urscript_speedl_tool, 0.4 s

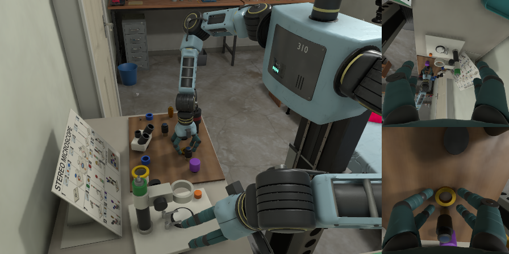R -12 774 918, 0 100 0, 96 0 28, 43, tips 18 -30 131, 19 30 131, -19 30 131, -19 -30 131. L 63 464 338, -25 84 49, -89 0 -46, 112, tips 19 66 131, 19 -66 131, -19 -66 131, -19 66 131. Base. Camera 811, 1 59 81, 100 -1 0

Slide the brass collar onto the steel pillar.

speedl(in_tool([-0.001, 0.000, 0.021, 0.00, 0.00, 0.00]), a=5) # right
rq_move(157) # right
set_thumb([0.000, 0.000, 0.000]) # right
set_index([0.000, 0.000, 0.000]) # right
set_middle([0.000, 0.000, 0.000]) # right
set_ring([0.000, 0.000, 0.000]) # right
speedl(in_tool([0.000, 0.000, 0.000, 0.00, 0.00, 0.00]), a=5) # left
rq_move(0) # left
set_thumb([0.000, 0.000, 0.000]) # left
set_index([0.000, 0.000, 0.000]) # left
set_middle([0.000, 0.000, 0.000]) # left
set_ring([0.000, 0.000, 0.000]) # left
set_base([0.000, 0.000, 0.000])
